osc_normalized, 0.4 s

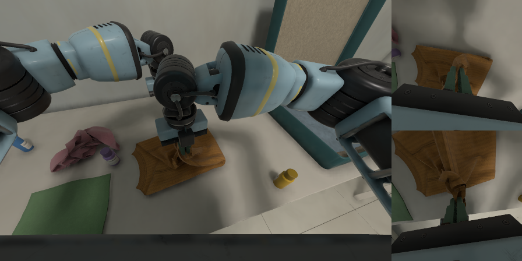R 404 31 179, 0 -1 -100, 34 -94 1, 3. L 610 108 172, 0 0 -100, 35 -94 0, 8. Base. Head 0 49. Camera 195 0 501, 66 0 -75, 0 -100 0

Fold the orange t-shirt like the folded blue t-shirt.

[-0.043, 0.105, -0.168, 0.000, -0.001, 0.015, 0.96, -0.047, 0.108, -0.164, -0.001, 0.000, 0.012, 0.86, 0.000, 0.000, 0.000, 0.000, 0.000]
